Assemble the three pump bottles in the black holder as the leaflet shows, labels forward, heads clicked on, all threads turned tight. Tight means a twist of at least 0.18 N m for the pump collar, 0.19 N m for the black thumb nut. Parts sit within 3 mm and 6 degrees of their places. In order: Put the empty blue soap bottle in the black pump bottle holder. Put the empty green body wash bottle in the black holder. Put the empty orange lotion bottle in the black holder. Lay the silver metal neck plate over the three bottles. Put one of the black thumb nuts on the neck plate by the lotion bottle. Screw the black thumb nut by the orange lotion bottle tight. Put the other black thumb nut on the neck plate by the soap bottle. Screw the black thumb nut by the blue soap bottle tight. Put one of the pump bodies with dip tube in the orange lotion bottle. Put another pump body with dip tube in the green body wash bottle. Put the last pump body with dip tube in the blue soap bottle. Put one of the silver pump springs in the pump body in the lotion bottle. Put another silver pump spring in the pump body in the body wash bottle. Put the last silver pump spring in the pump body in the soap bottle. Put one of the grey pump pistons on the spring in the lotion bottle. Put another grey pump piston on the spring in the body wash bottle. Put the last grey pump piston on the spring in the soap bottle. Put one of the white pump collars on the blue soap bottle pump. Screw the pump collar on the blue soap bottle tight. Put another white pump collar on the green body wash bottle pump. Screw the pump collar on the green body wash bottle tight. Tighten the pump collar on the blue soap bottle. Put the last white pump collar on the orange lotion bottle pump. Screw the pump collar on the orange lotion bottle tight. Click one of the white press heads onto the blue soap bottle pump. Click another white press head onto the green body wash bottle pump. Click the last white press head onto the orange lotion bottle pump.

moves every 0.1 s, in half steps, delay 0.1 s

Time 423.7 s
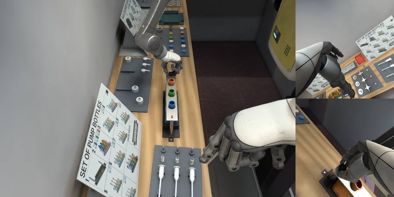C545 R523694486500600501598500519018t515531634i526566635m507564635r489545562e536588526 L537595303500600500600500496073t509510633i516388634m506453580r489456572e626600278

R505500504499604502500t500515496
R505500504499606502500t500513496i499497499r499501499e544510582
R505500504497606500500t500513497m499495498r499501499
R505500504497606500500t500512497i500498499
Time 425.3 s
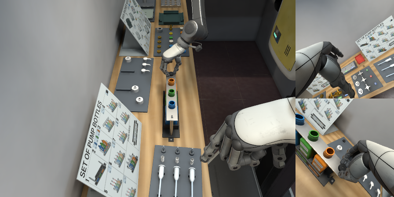C545 R522693487501600499401501485018t515532634i525567635m507565635r488546560e561590563 L538594304500600500600500496073t509510633i516388634m506453580r489456572e626600278

R503500500502606501500t499512497e446550436
R503500500504606501500t499512497
R504500501503606500500t499513497i500497499e454550430
R504500501503592500500t499513496
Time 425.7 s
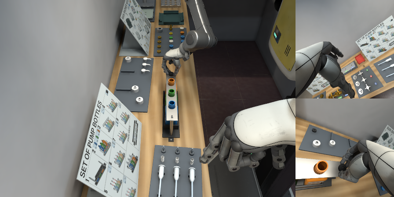C545 R523694487501600499420501560018t515531634i525567635m507565635r488546560e552602552 L537595303500600500600500496073t509510633i516388634m506453580r489456572e626600278

R503500500503552500500t499512496m499495498
R503500500503516500500t499512497
Rt499513497i499496499m500494498
Rt500516496i499494499m500492497
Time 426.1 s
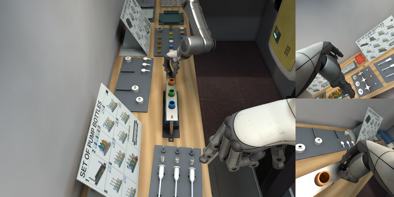C545 R523694487500600499444501583018t516532634i526567635m506565635r488546560e548607545 L537595303500600500600500496073t509510633i516388634m506453580r489456572e626600278

Rt499516495
Rt499515496
Rt499513496i499495498m500494497
Rt499511497i499496499m500494498
Rt499510497i499497499m500495498
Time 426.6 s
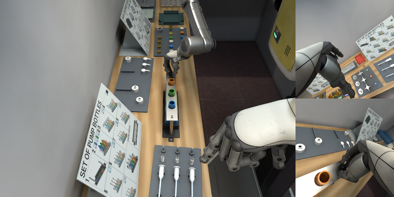C545 R523694487500600500444500583018t516532634i525567635m507565635r488546560e547607545 L537595303500600500600500496073t509510633i516388634m506453580r489456572e626600278

Rt499511497m499494498
Rt499510497
Rt499511497i499496499
Rt499511497
Rt499512496i499495498m500493497
Rt499512497m500494498
R502500501500498500500t499505499i500498500m500497499
R502498501500496500500t500500501i500500501m500501500
R503498503500492500500t500499500i500501500
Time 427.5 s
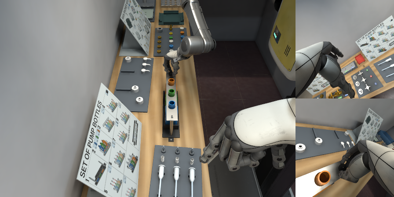C545 R523694487500600500443500582019t515531634i525568635m506565635r488546560e547607545 L537595303500600500600500496073t509510633i516388634m506453580r489456572e626600278

R503498503500486500500i500501500m500501500
R502498501500456500500t500499500i500501500m500501500e510480522
R500496503499420502500t500498500i500502500m500502500e523458543
R500494503499398502500t499494500i500506500m500507500r500499502
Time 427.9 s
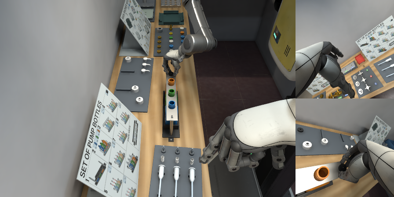C545 R522693486500600501419500558023t515529634i525569636m506568636r488546560e550602550 L537595303500600500600500496073t509510633i516388634m506453580r489456572e626600278

R503494503497392500500m500509500r500499505e549450565
R503496503497392500500t500497500m500506500r501497507
R502496501497390500500t500501500r501498507e552446557
R503496503497390500500r500499506
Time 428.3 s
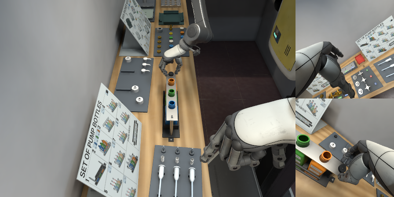C545 R522693486500600501400500491034t514525634i525575635m506576635r489544566e558595560 L538594304500600500600500496073t509510633i516388634m506453580r489456572e626600278

R503498503496392499500t500501500r500500504e532456527
R503498503496392499500
R503498503498392499500r500500501
R502498504498392499500
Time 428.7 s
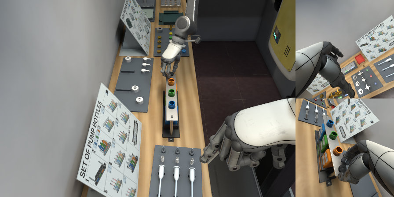C545 R523693486499600501447500415033t515526634i525575635m506576635r489544571e563584565 L538595303500600500600500496073t509510633i516388634m506453580r489456572e626600278

R503498503497392497500
R502496501498392496500
R502498501500392497500
R502498501501392498500
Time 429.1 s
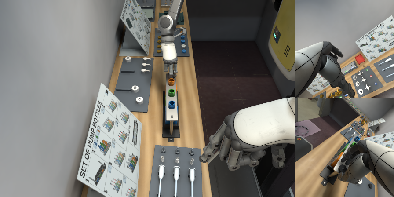C545 R523693486499600500526500403033t515526634i525575635m506576635r489544571e555584557 L537594304500600500600500496073t509510633i516388634m506453580r489456572e626600278

R502498501501392498500
R502498501501392498500
R502498501501392498500
R502498501503392497500
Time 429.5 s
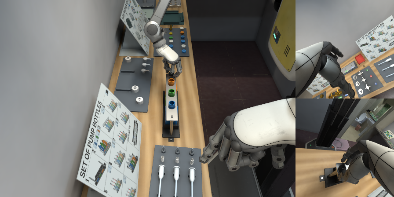C545 R523693486499600499583500444033t515526634i525575635m506575635r489544571e546585545 L537595303500600500600500496073t509510633i516388634m506453580r489456572e626600278

R502498501504390498500e457506414
R502498501503390500500
R502498501503392500500
R502496501503392500500
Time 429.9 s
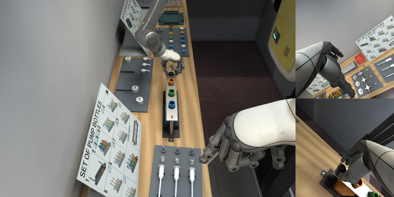C545 R523693486500600499597500523033t515526634i525575635m506576635r489544571e537585528 L537595303500600500600500496073t509510633i516388634m506453580r489456572e626601278

R504498501503392500500e480470425
R503500503503392500500
R502500501502392501500e492480459
R500502500502392501500
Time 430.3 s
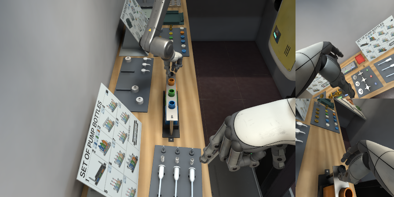C545 R523693487500600499541501591033t515526634i525575636m506576635r489544571e533578513 L538595303500600500600500496073t509510633i516388634m506453580r489456572e626600278

R499502502502392501500
R500502503500390500500e500476479
R503502500500392500500e503484497
R503500500502426501500
